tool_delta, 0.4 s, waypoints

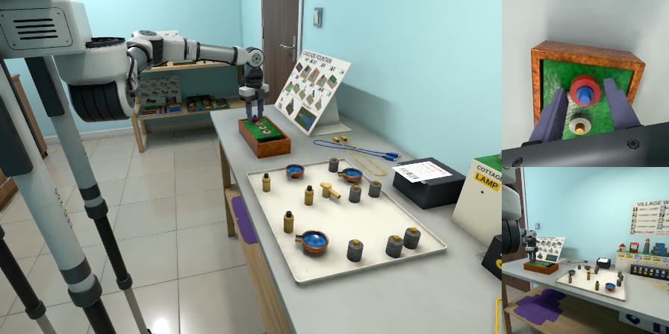R 2 391 1122, 0 100 0, 80 0 61, 42. Base. Camera 1262, -2 48 88, 100 4 0

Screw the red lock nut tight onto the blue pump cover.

R500500500500500498478 B500500500
